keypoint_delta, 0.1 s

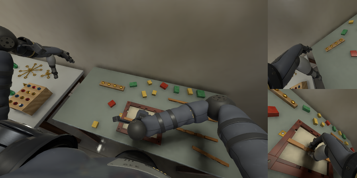R 34 603 216, 0 100 0, 36 0 93, 9, tips 15 33 125, 25 55 125, 6 57 125, -10 41 57, -21 39 56. L -344 344 391, 0 100 0, -28 0 -96, 96, tips 15 12 123, 21 -106 124, 4 -106 125, -13 -107 122, -28 -104 102. Base. Camera 633, 0 80 60, 100 0 0

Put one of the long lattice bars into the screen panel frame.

R499503497505500513499500497t502523492i497488495m499490495r500500499l500501500 L501500500 B500500500
